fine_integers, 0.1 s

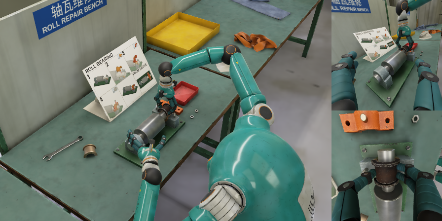R 498 -328 100, -1 0 -100, -98 20 1, 42, tips 0 -31 144, 12 28 146, -12 28 146. L 459 -25 195, 50 -87 -7, -85 -47 -23, 126, tips 0 75 145, 12 -74 147, -12 -74 147. Base. Camera -19 957 1258, 28 -71 -65, -92 -39 2
49805,-32824,9979,19849,-24256,-26,4168,0,-3080,14448,1151,2810,14641,-1151,2787,14605,45876,-2491,19452,15773,-11818,16876,12610,0,7516,14544,1151,-7410,14652,-1152,-7410,14652,0,0,0

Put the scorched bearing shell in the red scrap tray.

49771,-35209,13097,17963,-25752,-7,2668,0,14,13277,1152,243,13801,-1152,291,13783,45810,-2458,19460,15773,-11818,16880,12610,0,7516,14544,1151,-7410,14652,-1152,-7410,14652,-17,-4,-4
